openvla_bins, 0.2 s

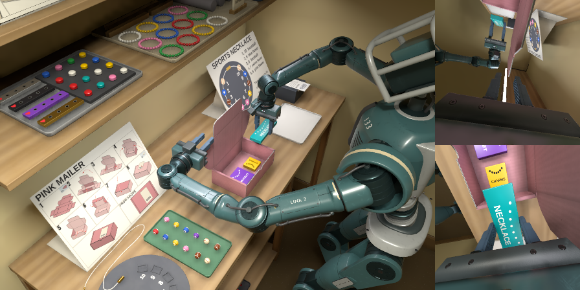R 187 -65 1537, 1 75 66, -85 -35 40, 49. L -38 -20 1290, 54 -56 63, -84 -37 40, 28. Base. Camera 1098, 0 -75 -66

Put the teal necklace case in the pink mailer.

106 155 98 127 129 129 108 128 128 128 128 128 128 64 128 128 128
